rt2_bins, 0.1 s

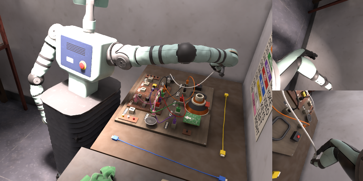R 470 -603 984, 58 -17 -80, 29 96 0, 4, tips 13 26 104, 14 49 105, 6 38 54. L 53 303 587, 94 1 34, -27 -61 74, 81, tips 13 10 103, 18 -89 104, 3 -90 105. Base. Camera -763 -847 1613, 69 45 -56, 57 -82 4

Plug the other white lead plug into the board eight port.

0 126 132 134 129 130 130 255 128 128 128 128 128 128 128 128 128 128 128 128 128 128 128 0 128 128 128 128 128 128 128 128 128 128 128 128
